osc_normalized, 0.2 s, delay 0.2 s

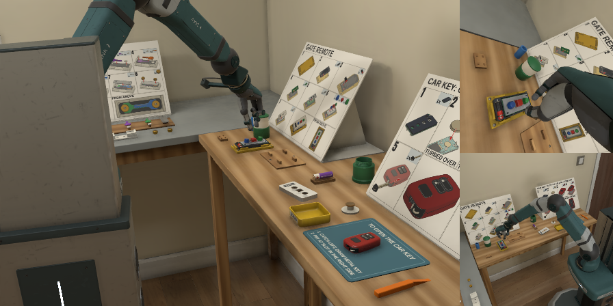R 480 -473 77, -4 -6 -100, 72 -69 2, 8, tips 15 31 125, 15 63 126, 7 44 74. Base. Camera -1026 -207 514, 94 -12 -32, -15 -99 -7

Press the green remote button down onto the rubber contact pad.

[0.032, -0.046, -0.038, 0.036, -0.019, -0.061, 0.96, -0.005, -0.001, 0.006, -0.005, 0.014, -0.001, -0.006, 0.000, 0.002, 0.000, 0.000, 0.000]
